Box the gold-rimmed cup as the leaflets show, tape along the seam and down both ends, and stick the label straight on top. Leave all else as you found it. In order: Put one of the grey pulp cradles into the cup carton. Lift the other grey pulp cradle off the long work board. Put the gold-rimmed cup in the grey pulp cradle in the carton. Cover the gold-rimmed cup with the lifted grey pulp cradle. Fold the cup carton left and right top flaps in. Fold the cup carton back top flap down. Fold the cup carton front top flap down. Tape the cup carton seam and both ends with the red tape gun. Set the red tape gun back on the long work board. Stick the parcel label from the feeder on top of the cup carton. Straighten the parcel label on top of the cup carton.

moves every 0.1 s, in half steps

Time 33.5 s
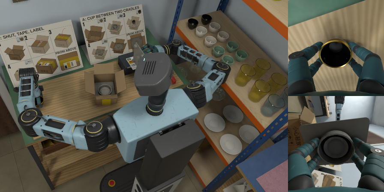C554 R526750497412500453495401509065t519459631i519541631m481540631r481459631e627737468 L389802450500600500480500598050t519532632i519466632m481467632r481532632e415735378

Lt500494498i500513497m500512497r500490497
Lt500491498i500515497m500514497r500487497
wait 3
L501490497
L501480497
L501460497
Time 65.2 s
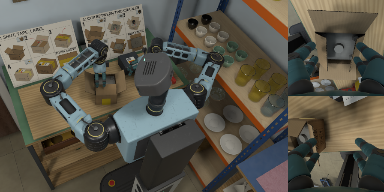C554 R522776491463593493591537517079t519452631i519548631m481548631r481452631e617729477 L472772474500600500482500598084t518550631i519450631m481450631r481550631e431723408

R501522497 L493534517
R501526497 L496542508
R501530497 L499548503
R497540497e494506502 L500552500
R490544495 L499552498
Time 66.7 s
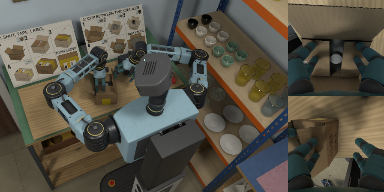C554 R501782487463593493591537517077t519454631i519548631m481548631r481452631e599732483 L471785476500600500482500598083t519550631i519450631m481450631r481550630e432729409

R445534487 Lr500500501
R454544488
R465544491t499495500
R477536493 Lt500501500
R488524496
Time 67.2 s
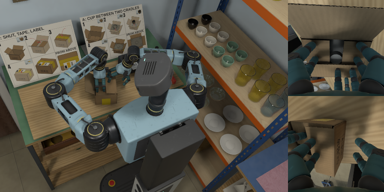C554 R494788486463593493591538517081t518450631i519548631m481548631r481453631e590736484 L471786476500600500482500598084t519550631i519450631m481450631r481550631e432730409

Rr500499500 Lt499501500m500499500
hold
Rt500501500r500498500
hold
Rt501502500 Lr500501499
L499498496t500507499i500494500m500492499r500507499
Rt501502501r500499501 L499488496t500518499i500484500m500480499r500519499
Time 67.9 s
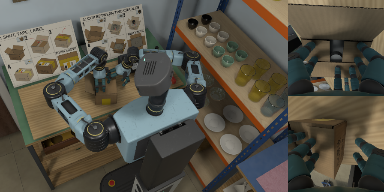C554 R493790486463593493591538517081t519450631i519548631m481548631r481452631e590737484 L471786476500600500482500598091t518554631i519447631m481447631r481553631e432730409

Rt500502501 L497472497t500519498m500480498r500516500
Rt500503501 L497446499t500509500m500490500r500510500
L495426498500502500500t500500501m500499500r500502500
Rt500501500i500499500m500498500 L484422491504514499500
Rt500504500i500493500m500492500r500507500 L467430484507530495500
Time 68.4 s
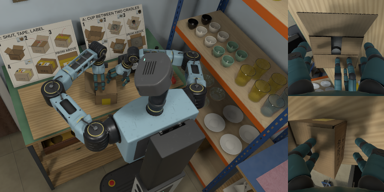C554 R493790486463592493591538517080t519451631i519548631m481548631r481451631e590737484 L470776475500600501484500599112t518567631i519434631m481433631r481566631e431725409

Rt500506500i500491500m500490500r500510500 L444454473514560491500
L422474465519586487500
Ri500498500m500498500r500507500 L410490459522604484500
Rt500503500i500502500m500502500r500504500 L403498457526614483500
Rt500501500i500504500m500504500r500502500 L400502456526616483500
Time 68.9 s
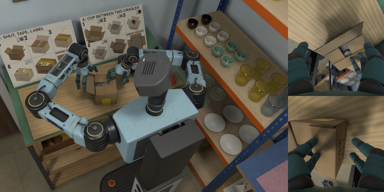C554 R493790486462592493591538517070t519454631i519540631m481540631r481455631e590737484 L456770469512599509537487592112t518566631i519434631m481434631r481566631e420726394

Ri500504500m500504500r500501500 L398502455528618482500
Ri500504500m500504500r500501500 L400504456528618482500
Rt500501500r500501500 L403508457528614482500
L417526463523596486500
Rt500501500i500502500m500502500r500501500 L435546472518574490500
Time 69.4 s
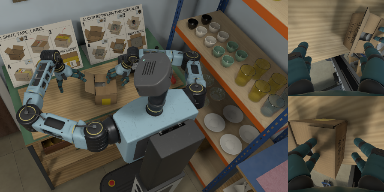C554 R493790486463592493591538517076t519453631i519545631m481545631r481453631e590737484 L436773461534594509588465531112t518566631i519434631m481434631r481566631e415730380

L460568482511546494500
L480580490
L499576496
Rt500501500r500500501 L513562500
L531532504
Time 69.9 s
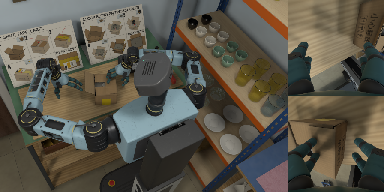C554 R493790486463593493591538517078t519452631i519546631m481546631r481453631e590737484 L432786459537593506591462517112t518566631i519434631m481434631r481566631e415735379

L547504507
Rm500501500 L556484508
L561476511
L563474510e504490518
L567478511
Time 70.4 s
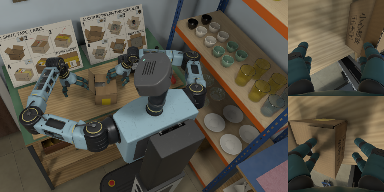C554 R493790486463593493591538517078t519452631i519546631m481547631r481452631e590737484 L443784461537593507591463517112t518566632i519434631m481434631r481565632e416735381

L570486512
L570498512r500502499
L567510511t501501499r500503499
L563524510
L556536508r500504499
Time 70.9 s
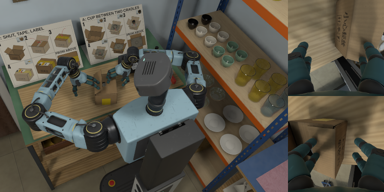C554 R493790486463593493591538517078t519452631i519546631m481547631r481452631e590736484 L456785464537593506591463517112t519566631i519434631m481434631r481564632e417735385

L551544508r500505498
L547538507r500505498
L540528505t499500500
L531520504
L522518503r500501500
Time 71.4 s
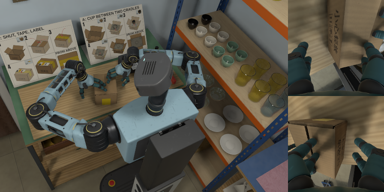C554 R493790486463592493591538517078t519452631i519546631m481547631r481452631e590736484 L464791465537593506591462517112t518566631i519434631m481434631r481569630e419739388

L513516502r500498501
L506514500r500497501
L504512499t500499501
Lr500497501
Lr500496501
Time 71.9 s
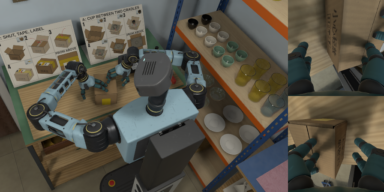C554 R493790486463593493591538517078t519452631i519546631m481547631r481452631e590736484 L465793465538592507591461517112t518569630i519434631m481434631r481569630e420740389

Lt501496502r500495502
Lt501495502
Lr500494503
R503500501t500501501 Lt500494502
R509490501t500500501i500502500m500501500 Lr500493503
R515478501t500498500i500503500m500503500r500498500 Lt500494502
R528456503500504500500t500497500i500504500m500504500r500497500 Lt500494502r500493503
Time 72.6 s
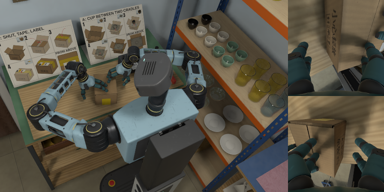C554 R494789486463593493591538517079t519452631i519547631m481547631r481452631e591736484 L465793465539592507590460516112t518568630i519434631m481434631r481568630e420740389

R544438506499504498500i500504500 Lt501493502r500492503
R570432520497500492500 Lt501493503
R593434538497492486500 Lr500492503
R615442551493486479500 Lt500493503r500492503
R628450564492482475500 L499508498r500491503
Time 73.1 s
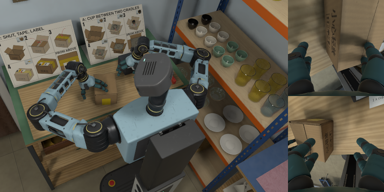C554 R508777491468594492593533518086t519449631i519551631m481550631r481449631e601730483 L465792465539592507590460516112t519567631i519434631m481434631r481567631e420740389

R636458569490480472500e550468487
R641464572490478472500e544472487
R643474571488476470500e535474490 Lt500493502
R643482571488476470500
R644490573486476471500 Lr500491503
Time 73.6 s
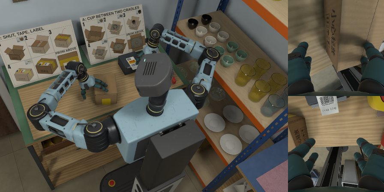C554 R538771506490598481594516531086t519449631i519551631m481551631r481449631e610725480 L465792465539592507590460516112t518566631i519434631m481434631r481567631e420740389

R644496573486478471500 Lt501493503
R644506573486478471500
R643516571486478471500
R630532563487480475500
R609548553488482479500
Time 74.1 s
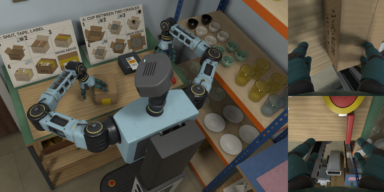C554 R566774520509595471590504543086t519449631i519551631m481551631r481449631e612725479 L465792465539592507590460516112t519566631i519434631m481434631r481566631e420740389

R576570535492488484500 Lt500493502
R543586521
R520582508500496494500
R507568502
R502542499
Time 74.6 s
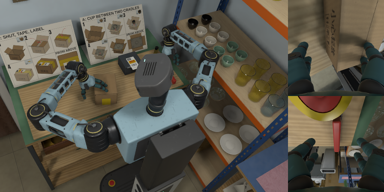C554 R573787523516594469588500547086t519449631i519551631m481551631r481449631e611729480 L465792465539592507590460516112t519566631i519434631m481434631r481566631e420740389

hold
Lr500491503
Lr500491504
R499500498
R499500498 Lr500490504
hold
Lt500493503r500490503
R497500499
R496500499
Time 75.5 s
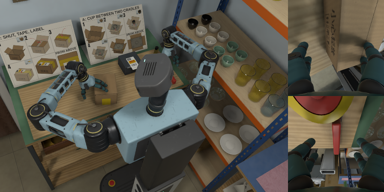C554 R573790523516594470588500547086t519449631i519551631m481551631r481449631e611730480 L465792465539592507590460516112t518566631i519434631m481434631r481566631e420740389

hold
hold
hold
R498506501t500506500i500494500m500494500r500505500
R499516503t500512500i500488500m500488500r500511500
R500534506t500512500m500488500r500511500 Lt501494502
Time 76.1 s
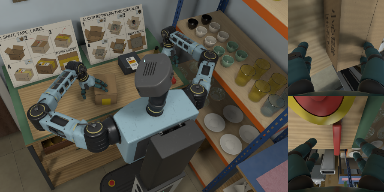C554 R573791524516594470588500547076t519454631i519547631m481546631r481453631e610730480 L465792465539592507590460516112t518566631i519434631m481434631r481566631e420740389

R500546506t500511500i500488500m500488500r500511500
R499556504t500505500i500495500m500495500r500510500
R499558503t500505500i500495500m500495500r500505500
R500548500t500501500i500499500m500499500r500500499
R499536498t500504499i500493499m500493499r500505499 Lt500494502r500490503
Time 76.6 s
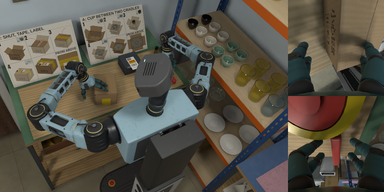C554 R573801525516594469588500547055t519465631i519536631m481535631r481465631e607734480 L465792465539592507590460516112t519566631i519434631m481434631r481566631e420740389

R499522498t500502500i500497500m500498500r500502500e494500500
Rt500504500i500495500m500495500r500506500
Rt500500501i500500501m500501500r500500501
Rt500499500i500501500m500501500
Ri500501500r500498500
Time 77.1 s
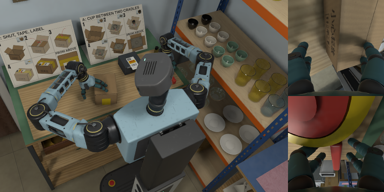C554 R573804525516594470588500547050t519467631i519533631m481533631r481467631e607734480 L465792465539592507590460516112t519566631i519434631m481434631r481566631e420740389

hold
Rt500505500i500495500m500495500r500505500
Rr500505500
Rt500505500i500495500m500495500r500505500
Rt500505500i500494500m500495500r500506500
Rt500505500i500494500m500495500r500506500
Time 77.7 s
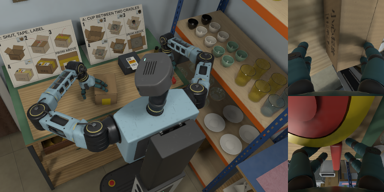C554 R573804525516594470588500547037t519474631i519527631m481527631r481473631e607734480 L465792465539592507590460516112t519566631i519434631m481434631r481566631e420740389

Rt500505500i500494500m500495500r500506500
Rt500505500i500494500m500495500r500506500 Lt500494501
Rt500505500i500494500m500495500r500506500
Rt500505500i500494500m500495500r500506500
Rt500505500i500494500m500495500r500506500
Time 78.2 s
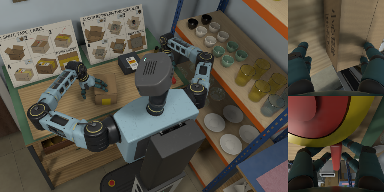C554 R573804525516594470588500547021t519481631i519518631m481520631r481482631e607734480 L466792465539592507590460516112t518566630i519434631m481434631r481566631e420740389

Rt500505500i500494500m500495500r500506500 Lt500495502
Rt500501500i500499500m500495500r500501500 Lt500495503
Rt500506497i500490496m500492497r500510496
Rt500517492i500473486m500475488r500526487 Lr500490503
Rt500527485i500460474m500462476r500539474
Rt500528484i500458470m500460472r500542470 Lt501494502
Rr500541471
hold
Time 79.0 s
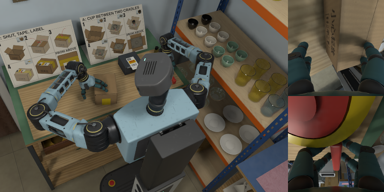C554 R573804525516594470588500547015t519485630i519516631m481516630r481485631e607734480 L465792465539592507590460516112t519566631i519434631m481434631r481566631e420740389

hold
hold
Lt500494502
R498496501
hold
hold
R497496499
Lr500491504
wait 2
R495482498
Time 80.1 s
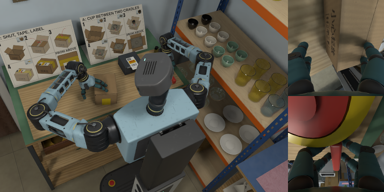C554 R573804525517594470588500547015t519485630i519516631m481516630r481485631e607734481 L465792465539592507590460516112t519566631i519434631m481434631r481566631e420740389

R490464497501500502500 Lr500490503
R482434496
R471410495501502502500
R454390497499516509500
R436386499498532518500 Lr500490503
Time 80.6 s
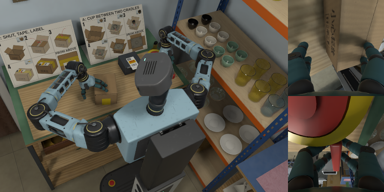C554 R568790524513594468590502544015t519485630i519516631m481516630r481485631e607730481 L465792465539592507590460516112t519566631i519434631m481434631r481566631e420740389

R416390502495554529500
R401398502490572537500
R391404504485582543500
R385408504478586546500
R383414504471586546500
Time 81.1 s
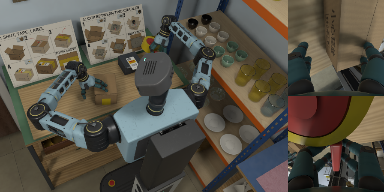C554 R547771525473589463596527495015t519485630i519516631m481516630r481485631e605727482 L466792465539592507590460516112t519566631i519434631m481434631r481566631e420740389

R383418504465586546500
R383422504456582545500
R383426504451578547500
R383434504444574547500
R380438503440570548500 Lt500495502
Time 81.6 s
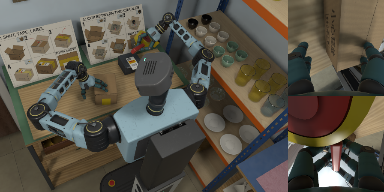C554 R523756526430563465567540438015t519485630i519516631m481516630r481485631e604730482 L465792465539592507590460516112t519566631i519434631m481434631r481566631e420740389

R380446503436564547500
R380450503432560549500e489540498
R380456503427554551500t500526486i500458470e482546496
R380462503425548553500
R380468503422540555500 Lt500494503
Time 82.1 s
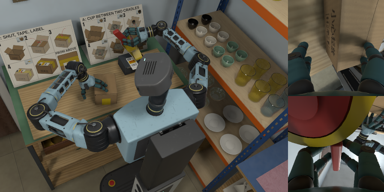C554 R501747527406524475530520407015t519485630i519516631m481516630r481485631e601738482 L465792465539592507590460517112t518566631i519434631m481434631r481566631e420740388

R380474503422534555500
R379478504420526557500
R383482504423520558500 Lr500490504
R401486502435514550500
R424492501450512538500
